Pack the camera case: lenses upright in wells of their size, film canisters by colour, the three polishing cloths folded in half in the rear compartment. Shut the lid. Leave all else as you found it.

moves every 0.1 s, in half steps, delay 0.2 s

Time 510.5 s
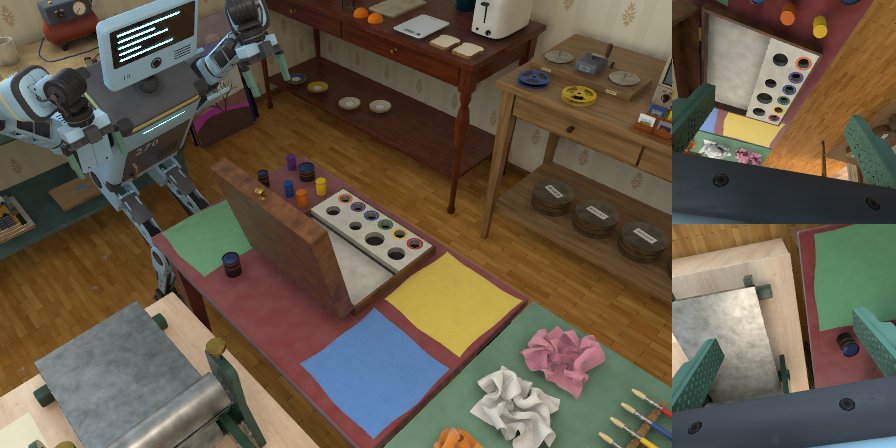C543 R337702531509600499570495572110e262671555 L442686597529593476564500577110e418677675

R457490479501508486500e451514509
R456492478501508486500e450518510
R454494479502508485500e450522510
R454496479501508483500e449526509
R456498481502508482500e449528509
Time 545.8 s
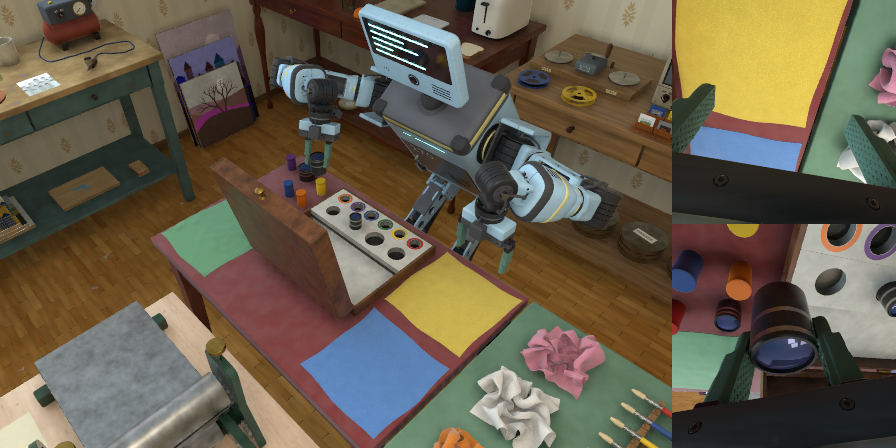C543 R470743582488594468593500464048e443710667 L569734474500600500565500424110e636713495

R503498497
R515500484
R530502465500498500500
R547504444500496500500
R559504431500494500500
R565504425500494500500e520478409
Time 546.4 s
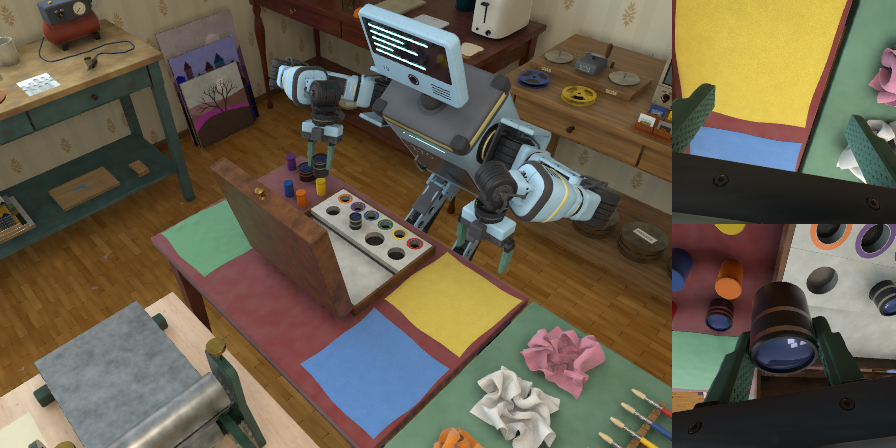C543 R472743579488594468593500464048e444710662 L569734474500600500565500424110e636713495

R565504425500494500500
R563504427499494501500
R563504427499494501500
R565504425499494499500
R563504427499496499500e545490421
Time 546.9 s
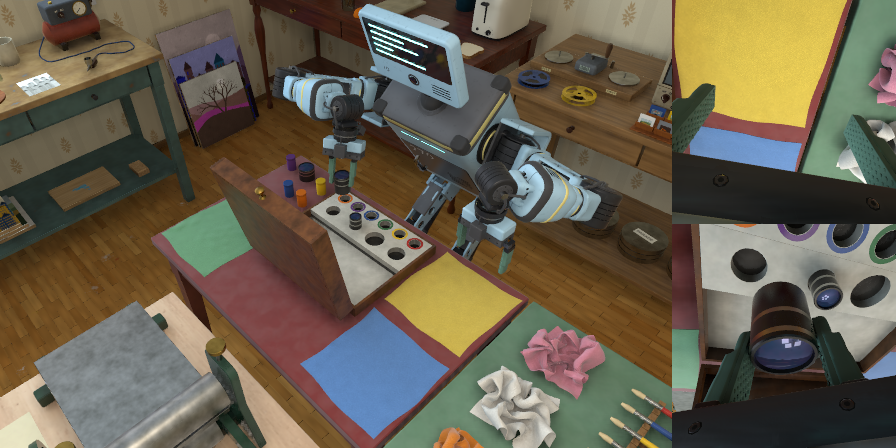C543 R490745558489594468595500469048e449705637 L569734474500600500565500424110e636713495

R562506425500496500500e550488425
R562506425499494501500
R562512425
R557520426
R555526426500498500500
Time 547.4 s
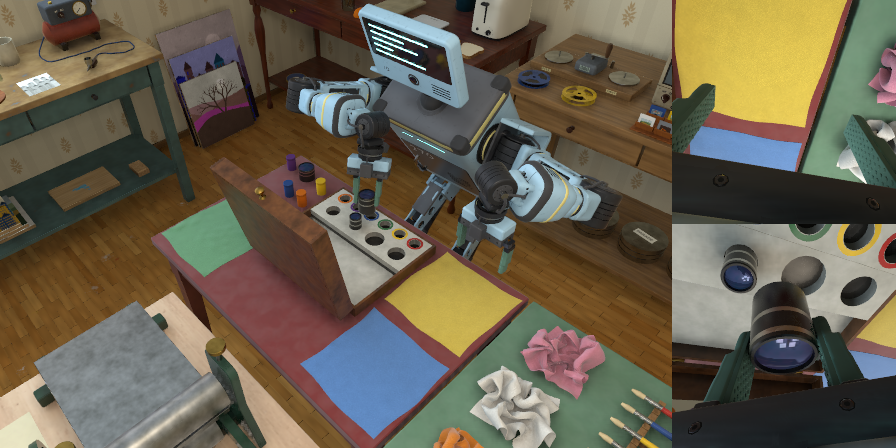C543 R507747538491594467596500474048e462704615 L569734474500600500565500424110e636713495

R552532426e562516441
R546542437e555522450
R538552449e546528458
R521552470e525528474
R508542488e506518492
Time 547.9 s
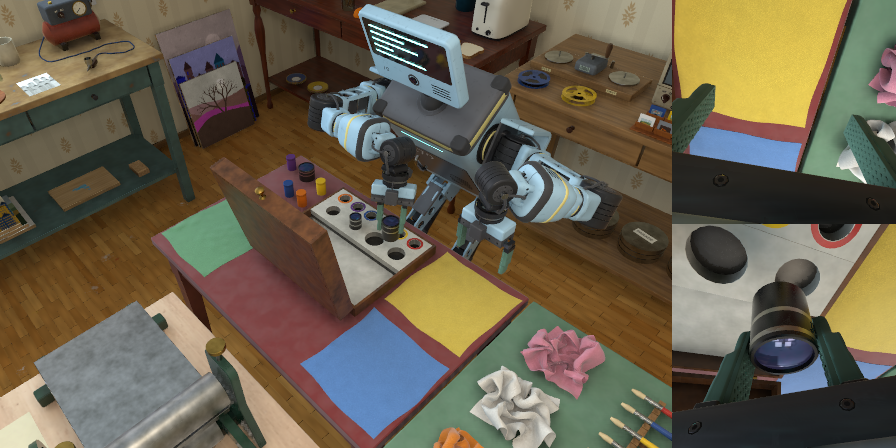C543 R522755518491594467597500475048e479708597 L569734474500600500565500424110e636713495

R501524499
hold
hold
hold
hold
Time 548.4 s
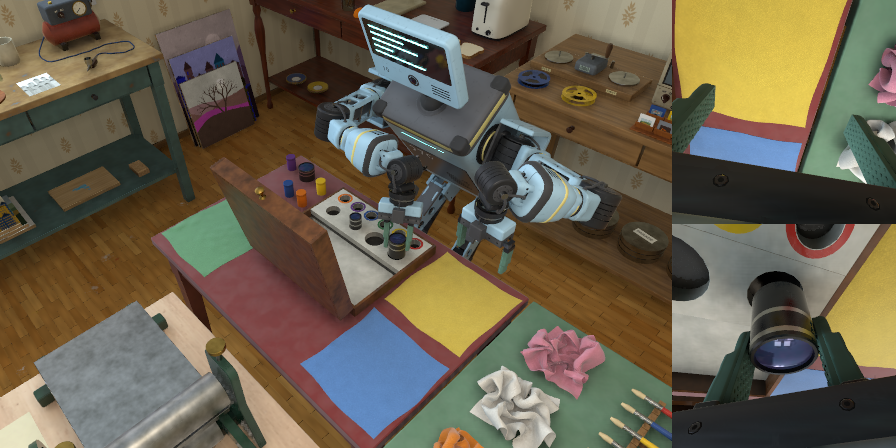C543 R525765514491594467597500475048e482713594 L569734474500600500565500424110e636713495

R498500504
R497502508
R498506507
R500508503
R500510500
R500510500
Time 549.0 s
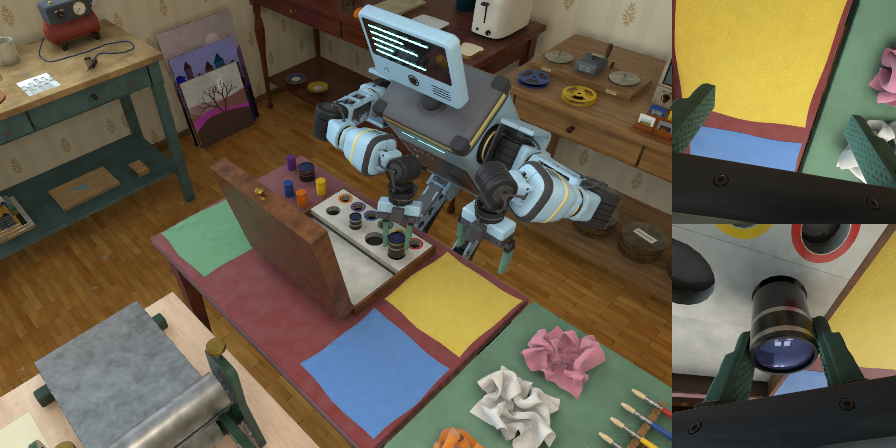C543 R525765515491594467597500475048e481713594 L569734474500600500565500424110e636713495

R500510500
R500510500
R500510500
R500508500
R501508501
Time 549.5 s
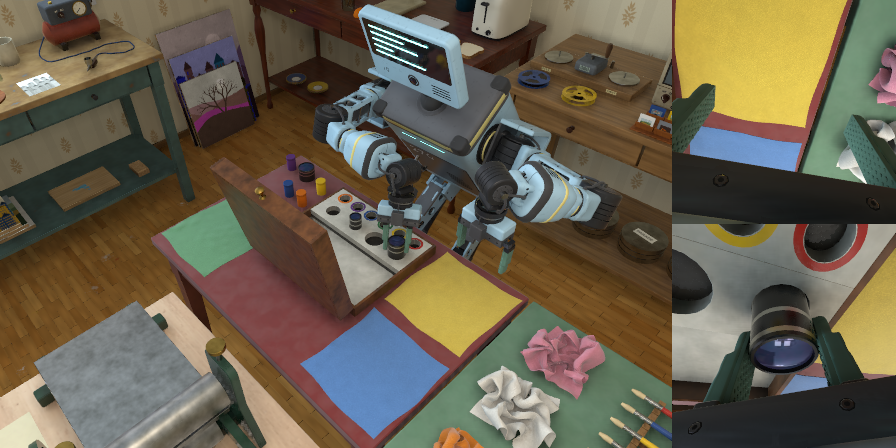C543 R525768515491594467597500475048e481715594 L569734474500600500565500424110e636713494

R501510501
R500510500
R500498500
hold
hold
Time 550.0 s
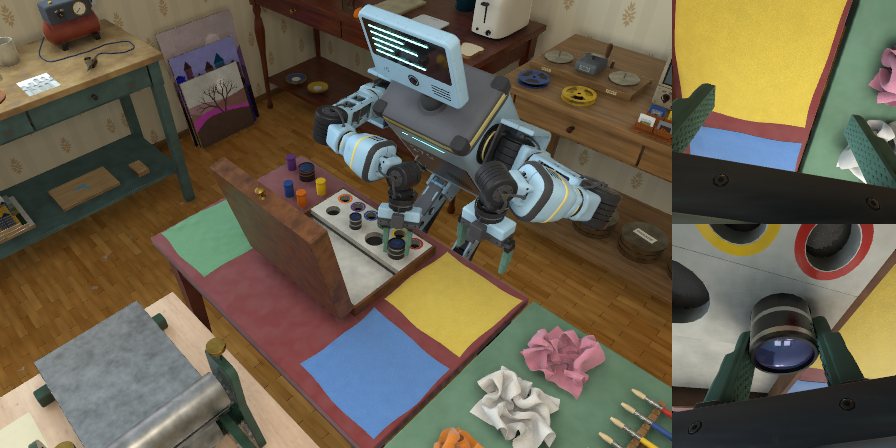C543 R525770515491594467597500475048e481716594 L569734474500600500565500424110e636713494

hold
hold
hold
R500500500500500500515
hold
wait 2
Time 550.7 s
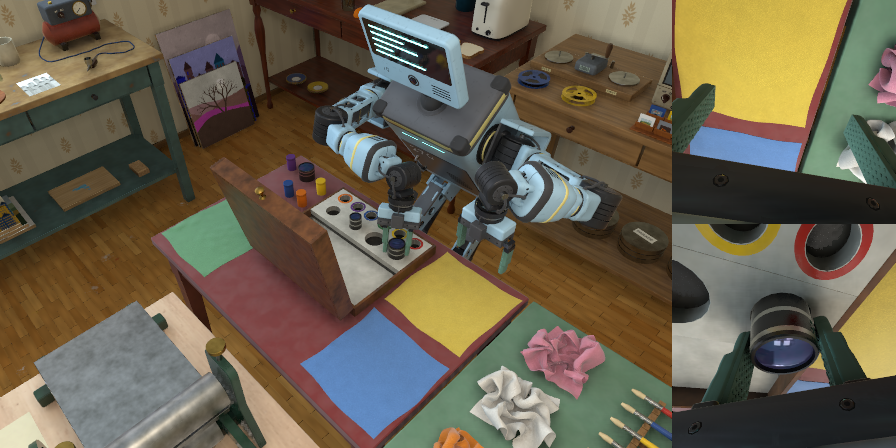C543 R525770515491594467597500475057e481716594 L569734474500600500565500424110e636713494

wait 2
R500478500
R499454501500500500513
R495432507
R491428517
R475450538504498499500e470472530
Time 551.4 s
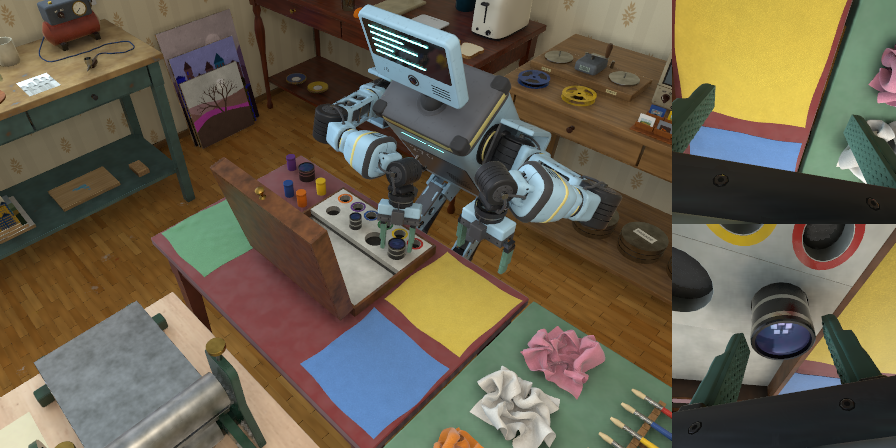C543 R525766515491594467597500475063e481714594 L569734474500600500565500424110e636713494

R459478562507496499500e448482544
R450494575509496498500e436490555
R449502581509496498500
R446502584510496499500
R448504585510496499500
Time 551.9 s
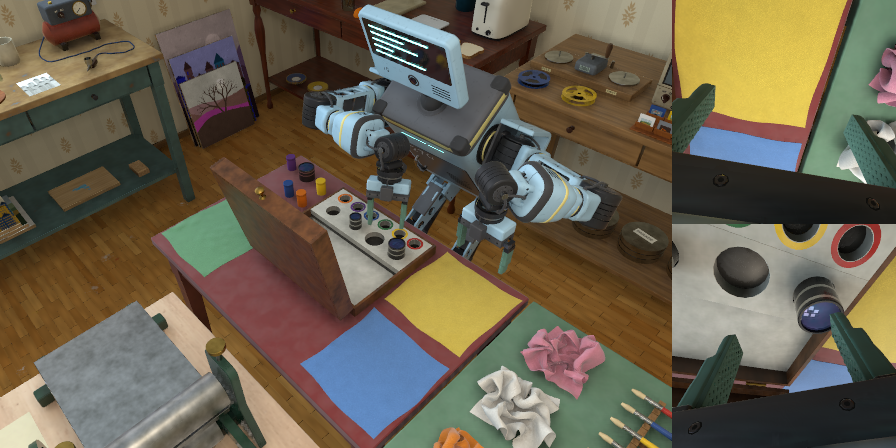C543 R517755528493595470597500477076e471707603 L569734474500600500565500424110e636713494

R448502582510496499500
R446502584510496499500e451502571
R445502582510496499500e455500576
R446500584510496499500
R448500582510496496500
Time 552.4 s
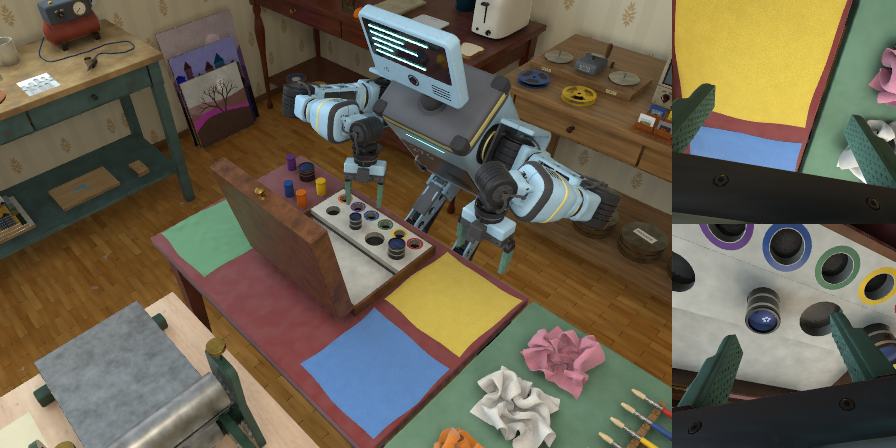C543 R502755550495597478598501481076e455709622 L569734474500600500565500424110e636713495

R448502582510496496500
R448502582510496499500
R448502582510496499500e479506584
R445500582510496499500
R446500581510496499500
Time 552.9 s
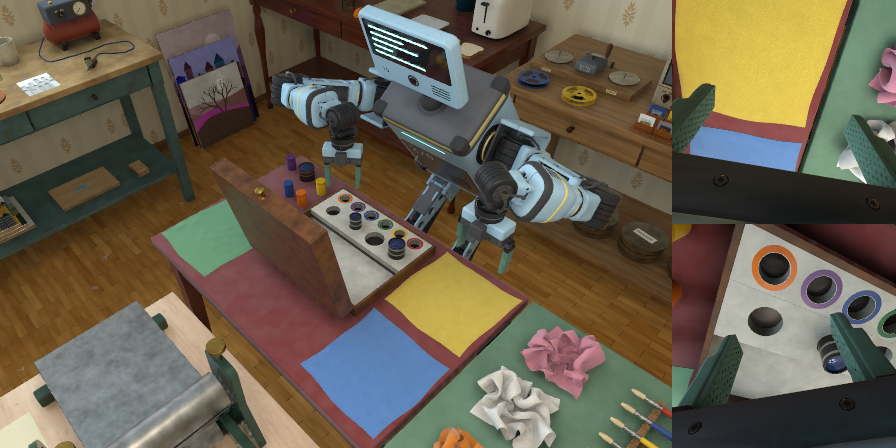C543 R488755573498599486599500485076e445712644 L569734474500600500565500424110e636713494

R448502582510496499500
R448502582510496499500
R446500584509496498500
R446502581507496499500e510512588
R446510581508498500500
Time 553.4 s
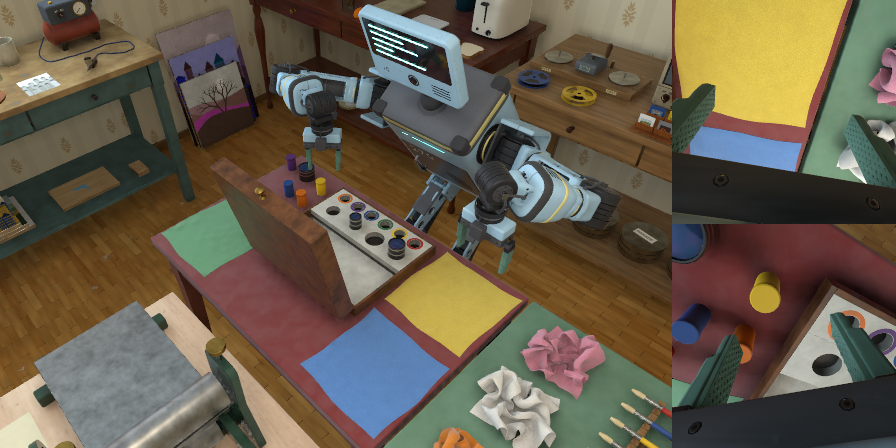C543 R473755596499600494599500489076e442716668 L569734474500600500565500424110e636713495

R453518573507498499500
R463522555
R477522537
R488514519501500501500
hold
